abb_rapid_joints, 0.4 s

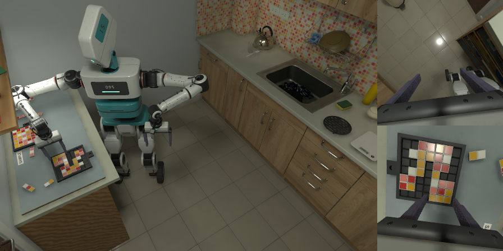R joints 65 75 -74 120 81 -86 12, 370 -340 49, 0 0 -100, 53 -85 0, 82. L joints 119 66 -123 131 95 -78 61, 340 270 106, 0 0 -100, 0 -100 0, 128. Torso joints 393. Base. Camera 1311 421 1256, -70 2 -72, 2 100 1
T_ROB_R: MoveAbsJ [65.5,74.9,-74.3,119.7,80.8,-86.0,12.1], vmax, fine, tool0;
T_ROB_R: g_MoveTo 81.8;
T_ROB_L: MoveAbsJ [119.1,65.6,-123.3,130.5,94.7,-77.6,61.0], vmax, fine, tool0;
T_ROB_L: g_MoveTo 128.0;
Set_torso [392.9];
Set_base [0.0,0.0,0.0];

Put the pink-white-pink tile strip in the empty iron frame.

T_ROB_R: MoveAbsJ [66.2,79.8,-72.4,119.5,83.8,-86.9,-18.1], vmax, fine, tool0;
T_ROB_R: g_MoveTo 87.8;
